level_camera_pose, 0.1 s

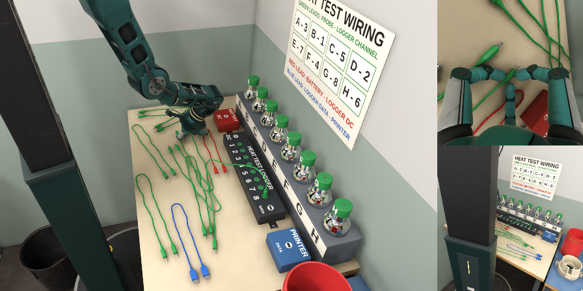R -104 789 1002, -16 81 56, 71 -30 64, 20, tips 0 -18 136, 16 9 137, -16 9 136. Base. Camera 797, 1 65 76, 100 -1 0
R474697500484581556571470564020t500500500i500500500m500500500 B500500500

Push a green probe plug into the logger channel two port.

R474698500483582555571471564020t500499500
